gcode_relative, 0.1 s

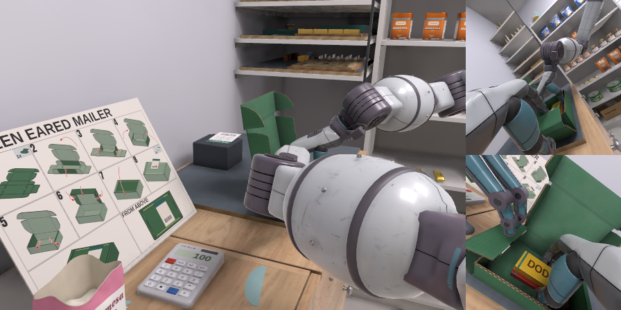R 692 -31 38, 7 0 -100, 100 4 7, 52, tips 21 22 153, 30 94 154, 6 95 154. L 672 123 91, 17 -58 -79, -16 78 -61, 70, tips 21 -13 153, 30 -103 155, 6 -103 154. Base. Camera 466 859 422, 40 -86 -31, -90 -43 1

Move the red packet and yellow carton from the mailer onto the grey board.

T1 G91 G1 X0.0 Y2.2 Z6.0 A0.0 B0.0 C0.0 S30.7
T2 G91 G1 X0.0 Y0.0 Z0.0 A0.0 B0.0 C0.0 S70.7
